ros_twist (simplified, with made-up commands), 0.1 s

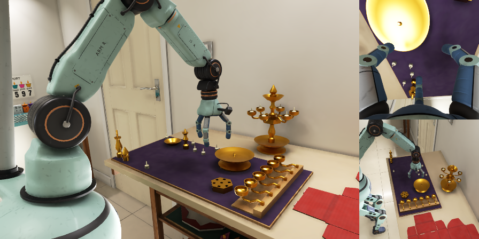R 456 -126 116, 1 -2 -100, -71 71 -2, 107, tips 0 -65 147, 52 30 147, -52 30 147. Base. Camera -299 -571 418, 76 60 -25, 60 -79 -6

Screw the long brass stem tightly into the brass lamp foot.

twist: {linear: {x: -0.093, y: 0.254, z: 0.039}, angular: {x: 0.00, y: 0.00, z: 0.00}}
gripper: {position: 0.093}
thumb: {thumb_x: 0.000, thumb_y: 0.031, thumb_z: 0.000}
index: {index_x: 0.000, index_y: 0.000, index_z: 0.000}
middle: {middle_x: 0.000, middle_y: 0.000, middle_z: 0.000}
cmd_vel: {linear: {x: 0.000, y: 0.000}, angular: {z: 0.00}}
